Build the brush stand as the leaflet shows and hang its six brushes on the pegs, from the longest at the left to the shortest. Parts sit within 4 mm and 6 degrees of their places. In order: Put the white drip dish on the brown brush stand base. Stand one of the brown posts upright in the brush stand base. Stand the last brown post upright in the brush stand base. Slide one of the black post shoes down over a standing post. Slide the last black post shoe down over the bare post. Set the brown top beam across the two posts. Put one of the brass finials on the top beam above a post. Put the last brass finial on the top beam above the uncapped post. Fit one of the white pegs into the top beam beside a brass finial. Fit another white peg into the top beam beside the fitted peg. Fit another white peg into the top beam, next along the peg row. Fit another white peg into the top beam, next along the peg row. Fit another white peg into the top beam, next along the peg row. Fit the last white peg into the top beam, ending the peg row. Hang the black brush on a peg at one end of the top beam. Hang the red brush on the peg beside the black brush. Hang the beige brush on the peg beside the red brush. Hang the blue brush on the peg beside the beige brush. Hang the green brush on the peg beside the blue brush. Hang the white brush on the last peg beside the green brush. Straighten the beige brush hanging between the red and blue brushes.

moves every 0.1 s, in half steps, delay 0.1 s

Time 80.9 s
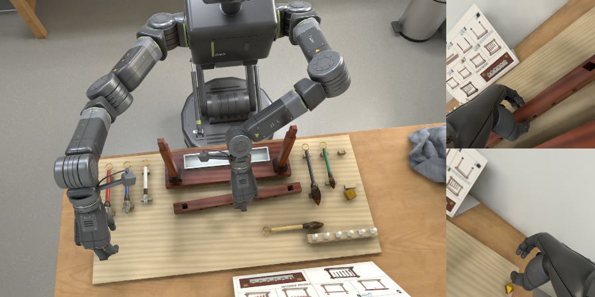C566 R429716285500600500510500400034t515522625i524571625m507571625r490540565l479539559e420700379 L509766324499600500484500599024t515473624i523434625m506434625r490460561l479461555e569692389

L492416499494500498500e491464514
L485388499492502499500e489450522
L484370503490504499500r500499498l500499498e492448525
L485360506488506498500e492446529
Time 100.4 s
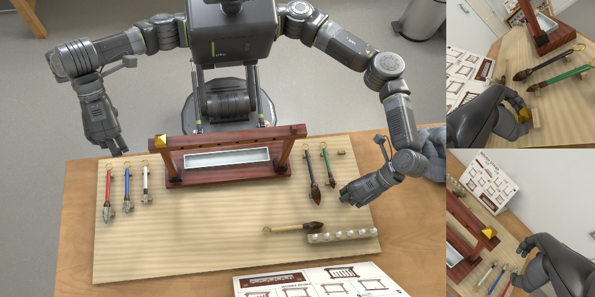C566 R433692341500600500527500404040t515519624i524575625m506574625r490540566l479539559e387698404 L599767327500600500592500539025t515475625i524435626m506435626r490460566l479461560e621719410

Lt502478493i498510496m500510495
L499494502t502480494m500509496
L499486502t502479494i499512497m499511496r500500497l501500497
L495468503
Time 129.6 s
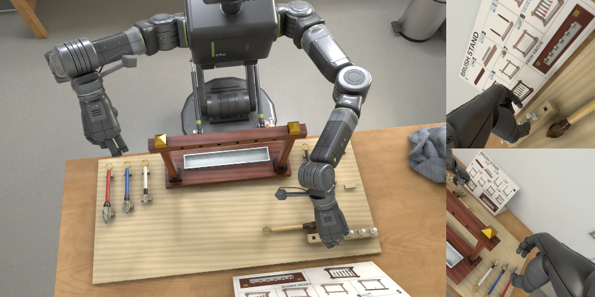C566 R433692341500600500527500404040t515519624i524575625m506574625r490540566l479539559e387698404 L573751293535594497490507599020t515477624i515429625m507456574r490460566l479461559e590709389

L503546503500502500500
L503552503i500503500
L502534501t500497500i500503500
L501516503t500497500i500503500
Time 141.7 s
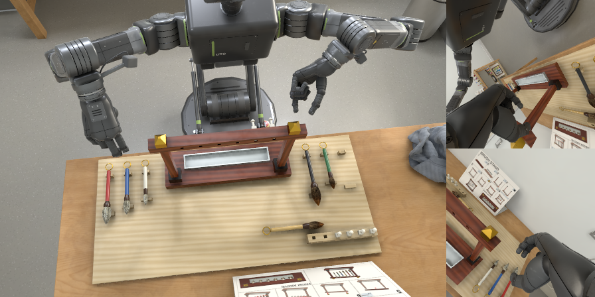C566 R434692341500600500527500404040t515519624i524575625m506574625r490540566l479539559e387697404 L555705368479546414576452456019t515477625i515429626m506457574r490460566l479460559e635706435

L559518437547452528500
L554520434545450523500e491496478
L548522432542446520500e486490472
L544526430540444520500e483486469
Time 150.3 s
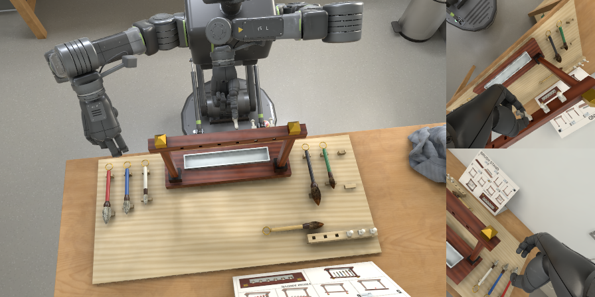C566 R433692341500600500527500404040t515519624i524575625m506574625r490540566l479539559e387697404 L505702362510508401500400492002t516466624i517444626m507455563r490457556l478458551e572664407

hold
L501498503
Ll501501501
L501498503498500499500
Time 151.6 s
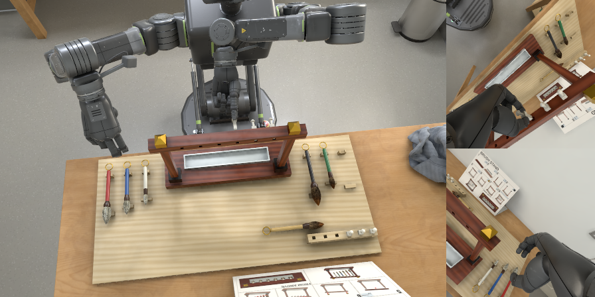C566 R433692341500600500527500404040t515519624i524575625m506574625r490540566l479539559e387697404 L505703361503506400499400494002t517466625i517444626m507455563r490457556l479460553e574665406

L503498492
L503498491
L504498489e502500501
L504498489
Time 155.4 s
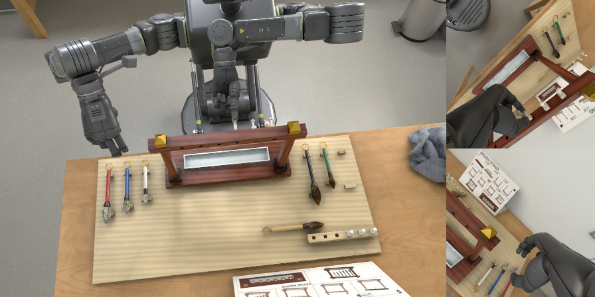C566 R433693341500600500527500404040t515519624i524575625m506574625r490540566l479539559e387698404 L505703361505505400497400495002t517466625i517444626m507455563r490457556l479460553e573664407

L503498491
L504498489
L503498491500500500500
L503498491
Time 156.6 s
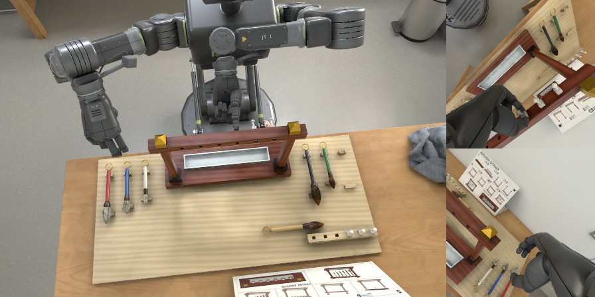C566 R433692341500600500527500404040t515519624i524575625m506574625r490540566l479539559e387698404 L506703354505505400497400495002t517466625i517444626m507455563r490457556l479460553e574667405

hold
hold
Lt502488496i502513495l500501501
Lt501495499i501505499
Lt500501500i500499500l500499500
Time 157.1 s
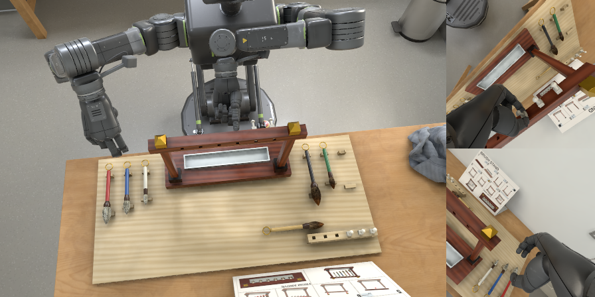C566 R433692341500600500527500404040t515519624i524575625m506574625r490540566l479539559e387698404 L506703353505505400497400495002t517466625i517444626m507455563r490457556l479461553e574667404

Lt500501500l500499500
Lt500502500i499499500
L502496507t500502500i499498500
L500496519t500504500i499495500m500500501r500500501
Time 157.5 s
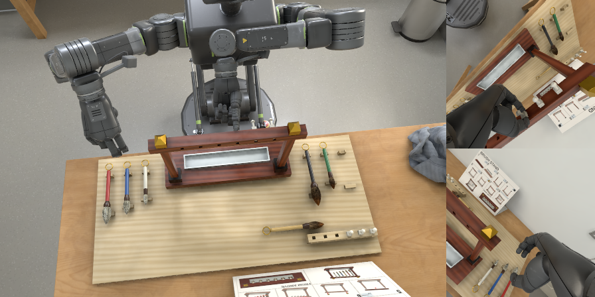C566 R433692341500600500527500404040t515519624i524575625m506574625r490540566l479539559e387698404 L506703353505505400497400495005t517468625i517442627m507455563r490457556l478460553e574667404

L499498534t499509500i499489499m500500502r500500503l501501502e494488511
L497506546t499509500i499488499m500501507r500502506l501502503e492486512
L497514552t499505499i499492499m500501505r500504505l501500505
L500522544m500501508r500502505l500500504
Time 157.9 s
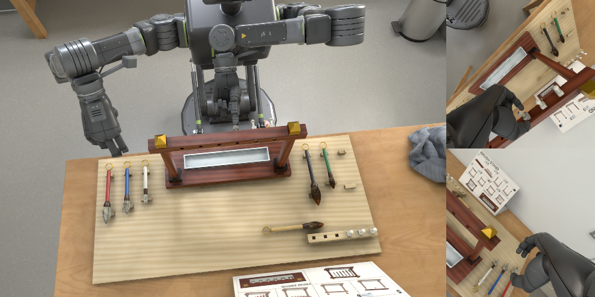C566 R433693341500600500527500404040t515519624i524575625m506574625r490540566l479539559e387698404 L506703358505505400497400495017t516476625i516432626m507456565r490457559l479461555e574665406

L503528530r500502503
L504524512r500500502l500500502
L504514501m500500502r500500502
L503502492
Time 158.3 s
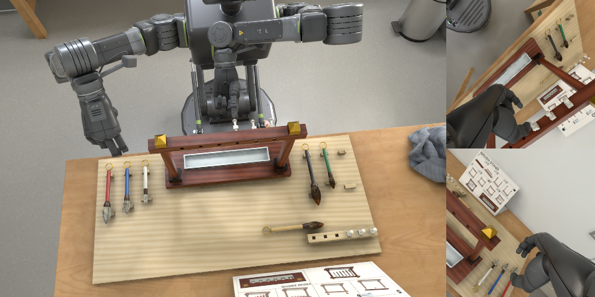C566 R433692341500600500527500404040t515519624i524575625m506574625r490540566l479539559e387698404 L505708364505505400497400495019t516477624i515429625m507457573r490460564l478461559e573665406

L503498491
L504498489r500500501
L504498489
L503498497
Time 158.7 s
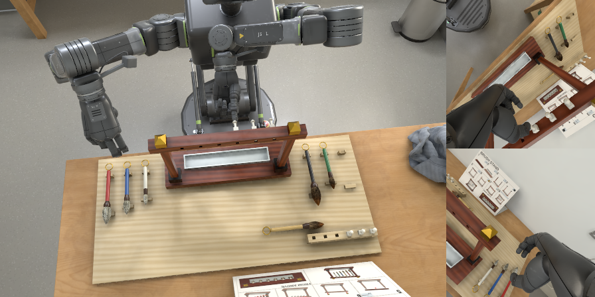C566 R433692341500600500527500404040t515519624i524575625m506574625r490540566l479539559e387698404 L506709362505505400497400495019t516477624i515429625m507457574r490460566l478461559e573666405

L501498509t499500501
L501498517502500501500
L502496520504500499500
L507494523516502501500
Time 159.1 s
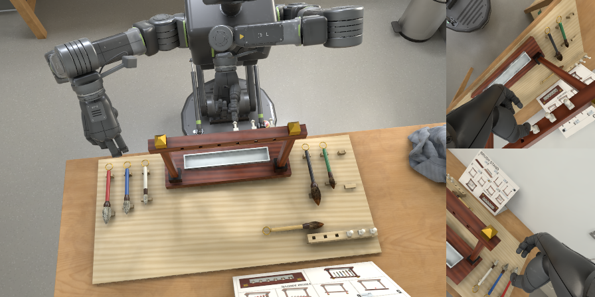C566 R433693341500600500527500404040t515519624i524575625m506574625r490540566l479539559e387698404 L506709362505505400497400495020t515478625i515429625m507457574r490460566l478461559e573666405

L516492528528502503500
L536486531541502503500
L557478532546502503500
L580468531541502503500e580512520
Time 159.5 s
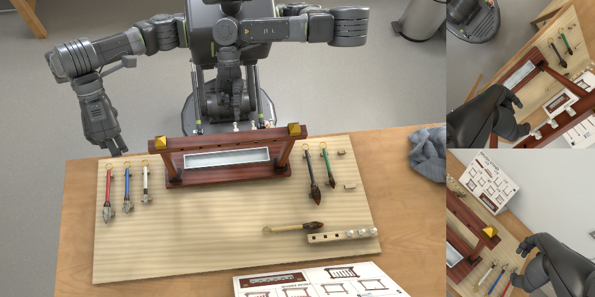C566 R433692341500600500527500404040t515519624i524575625m506574625r490540566l479539559e387698404 L508708367504522402498402478020t515478625i515429625m507457574r490460566l478461559e578667406

L596460530529500501500e590508534
L609456528508500501500
L616454526490498499500
L617454522475498498500
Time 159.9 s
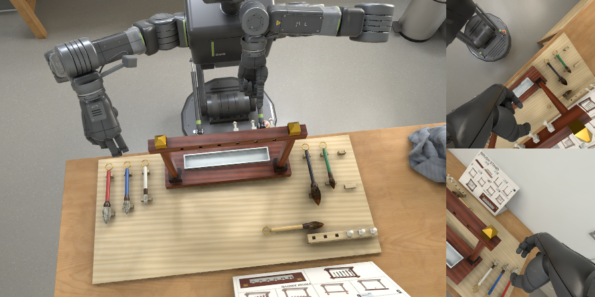C566 R433692341500600500527500404040t515519624i524575625m506574625r490540566l479539559e387697404 L525702373502541409499409459020t515478625i515429625m507457574r490460566l478461559e595669412

L615454521467496497500e599526575
L611458522461496497500e594532580
L601462521461496497500e584538576
L579472516469498498500
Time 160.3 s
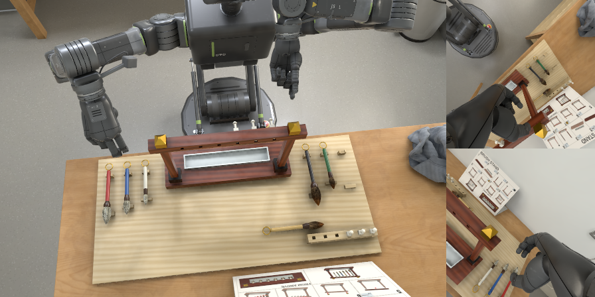C566 R433693341500600500527500404040t515519624i524575625m506574625r490540566l479539559e387698404 L547693376504522402498402478020t515478625i515429625m507457574r490460566l478461559e615674425

L553482511480498497500
L528492505488498498500
hold
L501498503
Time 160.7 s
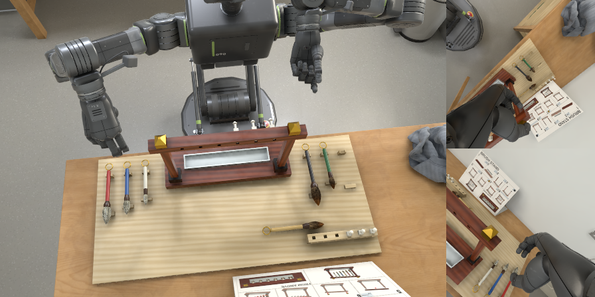C566 R434692341500600500527500404040t515519624i524575625m506574625r490540566l479539559e387698404 L559689378505505400497400494020t515478625i515429625m507457574r490460566l478461559e625680434

hold
hold
hold
L511498493499496508500
L519500481497490520500
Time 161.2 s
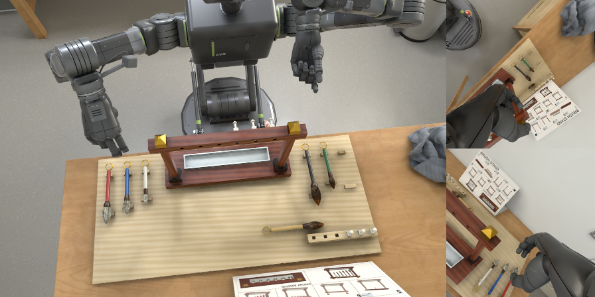C566 R433692341500600500527500404040t515519624i524575625m506574625r490540566l479539559e387698404 L559689378505505400497400495020t515478625i515429625m507457574r490460566l478461559e625680434

L532504466497480535500
L539506454497472547500
L540510444496466556500
L537514439497464560500e513532498
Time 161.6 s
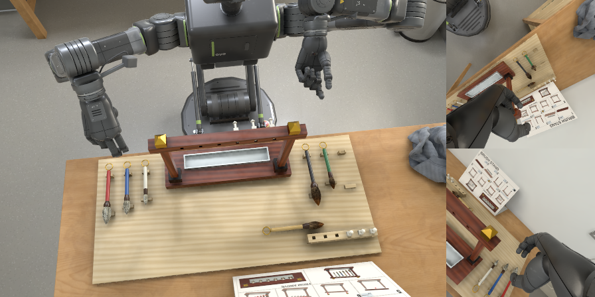C566 R433692341500600500527500404040t515519624i524575625m506574625r490540566l479539559e387698404 L565690372516506401518402497020t515478625i515429625m507457574r490460566l478461559e628685435

L533520437499462561500e510528495
L530520436501460561500e506524489
L526524435503460560500e499522478
L524524434504458558500e496518475
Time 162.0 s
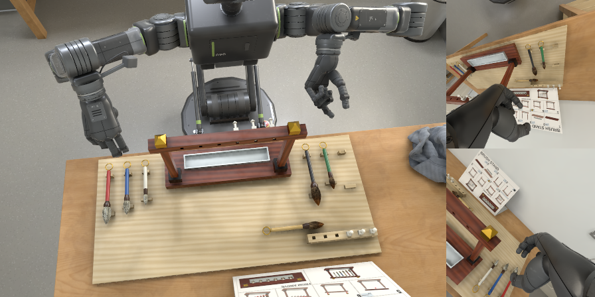C566 R433692341500600500527500404040t515519624i524575625m506574625r490540566l479539559e387698404 L572694360537516408555417507020t515478625i515429625m507457574r490460566l478461559e630691433

L524526434506458559500e496518475
L522528434506456557500e492516472
L521530431507456555500e489514469
L520534433509456556500e487514468
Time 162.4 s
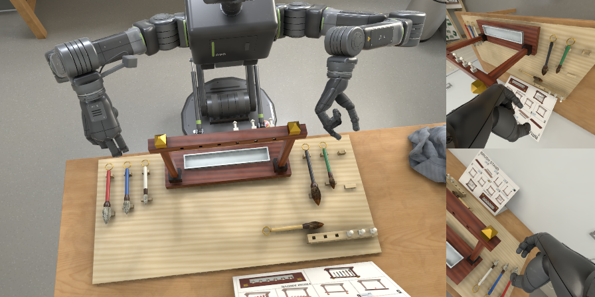C566 R433692341500600500527500404040t515519624i524575625m506574625r490540566l479539559e387698404 L577700347551538423579443524020t515478625i515429625m507457574r490460566l478461559e629694429

L520536433510454554500
L520538433510452554500
L519538430508452551500
L518540432509450549500
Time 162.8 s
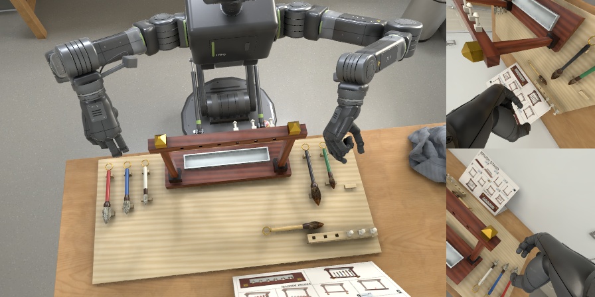C566 R433693341500600500527500404040t515519624i524575625m506574625r490540566l479539559e387698404 L581708334554562443583470547020t515478625i515429625m507457574r490460566l478461559e626697422

L520546433509450549500
L520548435508448547500
L520552435508448547500e476518465
L518554434506448544500
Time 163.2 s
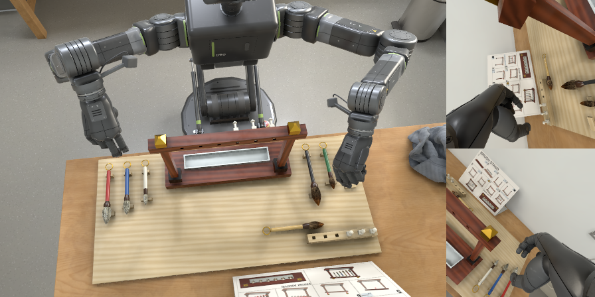C566 R433692341500600500527500404040t515519624i524575625m506574625r490540566l479539559e387698404 L585718321545582466569492572020t515478625i515429625m507457574r490460566l478461559e621701414

L519558437506446544500
L519564437505444542500
L519570437505444542500
L518574441504444539500
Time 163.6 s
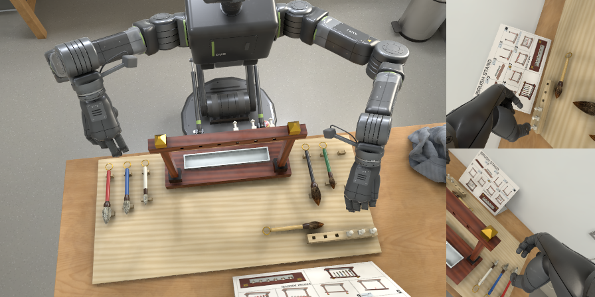C566 R433692341500600500527500404040t515519624i524575625m506574625r490540566l479539559e387697404 L588730309528595484539504592020t515478625i515429625m507457574r490460566l478461559e616705407

L518576447501448536500
L516572453500452532500
L513560462499462523500e472524476
L508542475499474516500
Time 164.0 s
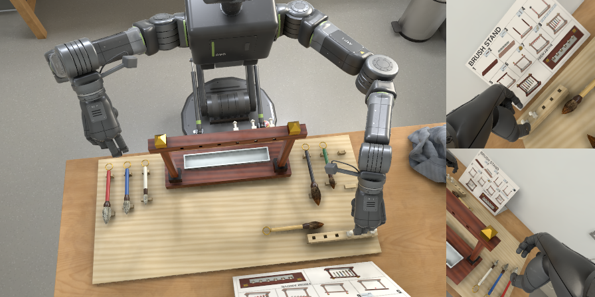C566 R433692341500600500527500404040t515519624i524575625m506574625r490540566l479539559e387697404 L590745298507600493503507600020t515478625i515429625m507457574r490460566l478461559e610712400

L504520489497486508500
hold
hold
L501498503500500500500
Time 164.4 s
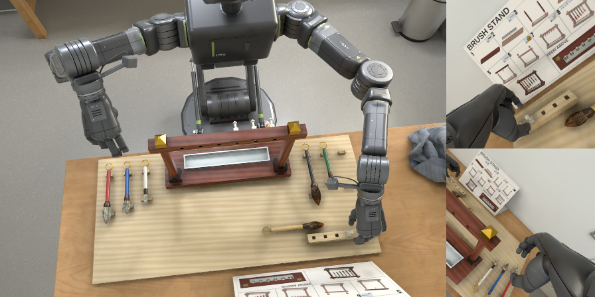C566 R433692341500600500527500404040t515519624i524575625m506574625r490540566l479539559e387697404 L591751294501600493490507599020t515478625i515429625m507457574r490460566l478461559e607714398

hold
hold
L499522504t500493499i500505500
L499546504
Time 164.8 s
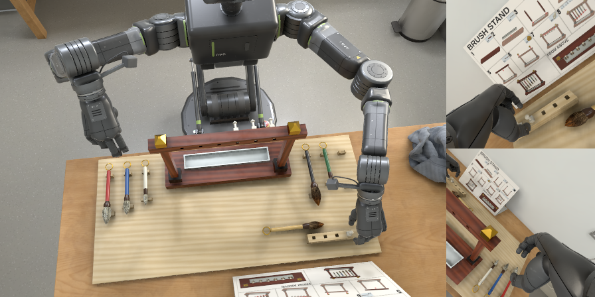C566 R433692341500600500527500404040t515519624i524575625m506574625r490540566l479539559e387697404 L591751294500600493490507599020t515478625i515429625m507457574r490460566l478461559e607714398

L501552503i500505500
L502536501t500496500i500505500
L501516503t500497500i500505500
L501506504t500497500i500505500
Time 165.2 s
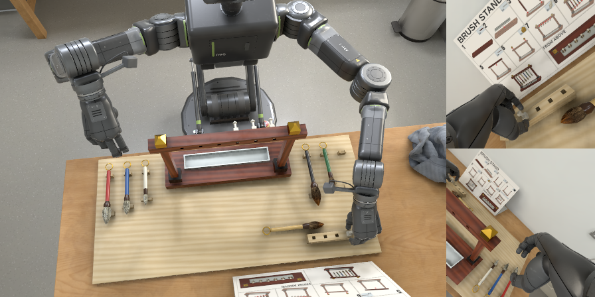C566 R433693341500600500527500404040t515519624i524575625m506574625r490540566l479539559e387698404 L591760294501600493490507599010t515471624i515434626m507457574r490460566l478461559e608718398

Lt500497500i500506500
L499500502t500496500i500505500
Lt500496500i501506500
Lt500496500i501506500
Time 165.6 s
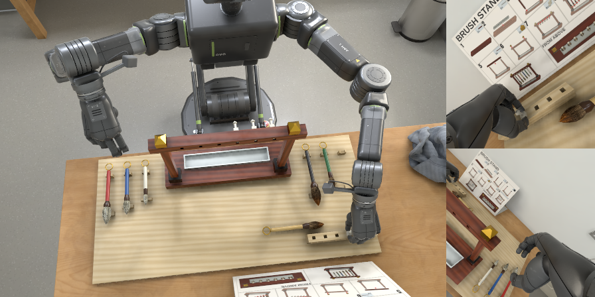C566 R433692341500600500527500404040t515519624i524575625m506574625r490540566l479539559e387697404 L591761295501600493490507599004t515468624i516441626m507457574r490460566l478461559e608719399

Lt500498499i500503499
Lt501493498i501507497m500500499r500500499l501500499
Lt501488496i502511495m500500497r500500497l501500497
Lt502486496i503513495
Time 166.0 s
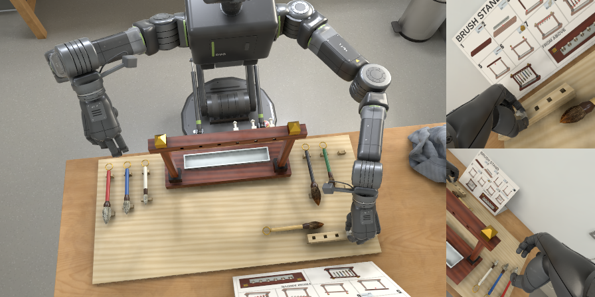C566 R433692341500600500527500404040t515519624i524575625m506574625r490540566l479539559e387698404 L591761294501600493490507599003t515467624i516443626m507457574r490460566l478461559e608719399

Li502513495m500500497r500500497
Lm500500497r500500497l501499497
Lm500500497
L501498503m500500497r500500497
